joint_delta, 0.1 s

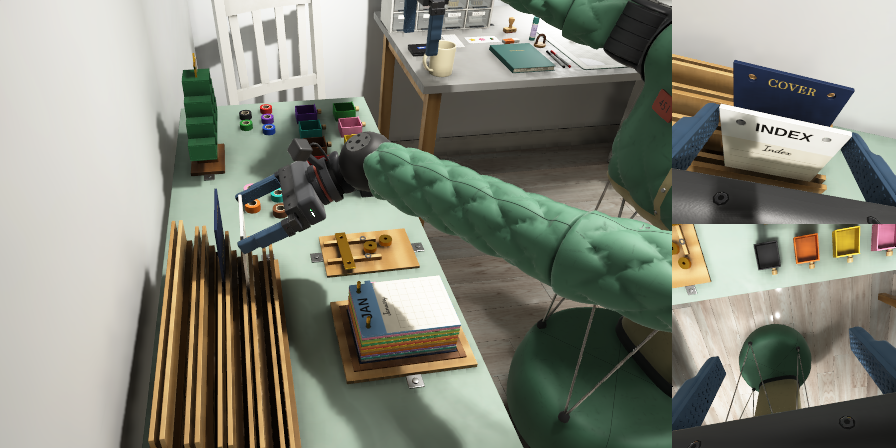R joints 107 52 -78 120 -68 106 -108, 608 -207 314, 0 0 -100, 0 -100 0, 110. L joints 98 34 -102 100 -152 60 -94, 975 62 152, 90 -7 -42, -7 -100 0, 108. Torso joints 524. Camera 1006 752 684, -19 -76 -62, -97 24 1

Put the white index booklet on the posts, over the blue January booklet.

L500500500500500500500492
